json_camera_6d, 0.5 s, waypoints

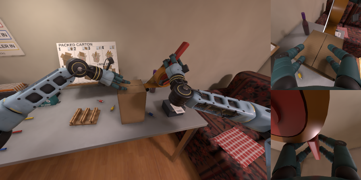R 193 -155 464, 13 -79 60, -77 -46 -44, 15, tips 18 -20 131, 19 12 129, -19 14 129, -19 -17 131. L -69 -42 496, 67 19 71, 57 48 -67, 60, tips 19 38 131, 19 -38 131, -19 -38 131, -19 38 131. Base. Head -10 35. Camera 534, 0 -82 -58
{"right": {"position": [0.193, -0.155, 0.464], "rotation": [-0.625, 0.403, 0.668, -0.769, -0.462, -0.441], "gripper": 0.015, "thumb": [0.018, -0.020, 0.131], "index": [0.019, 0.012, 0.129], "middle": [-0.019, 0.014, 0.129], "ring": [-0.019, -0.017, 0.131]}, "left": {"position": [-0.069, -0.042, 0.496], "rotation": [0.470, -0.858, -0.208, 0.572, 0.476, -0.668], "gripper": 0.060, "thumb": [0.019, 0.038, 0.131], "index": [0.019, -0.038, 0.131], "middle": [-0.019, -0.038, 0.131], "ring": [-0.019, 0.038, 0.131]}, "base": [0.000, 0.000, 0.000], "head": [-0.175, 0.613]}

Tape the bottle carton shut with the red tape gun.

{"right": {"position": [0.133, -0.188, 0.429], "rotation": [-0.315, 0.502, 0.806, -0.948, -0.119, -0.297], "gripper": 0.000, "thumb": [0.019, 0.010, 0.115], "index": [0.018, -0.020, 0.109], "middle": [-0.020, -0.019, 0.109], "ring": [-0.020, 0.023, 0.104]}, "left": {"position": [-0.069, -0.039, 0.498], "rotation": [0.475, -0.856, -0.205, 0.571, 0.477, -0.668], "gripper": 0.060, "thumb": [0.019, 0.039, 0.131], "index": [0.019, -0.038, 0.131], "middle": [-0.019, -0.041, 0.131], "ring": [-0.019, 0.042, 0.131]}, "base": [0.000, 0.000, 0.000], "head": [-0.175, 0.613]}
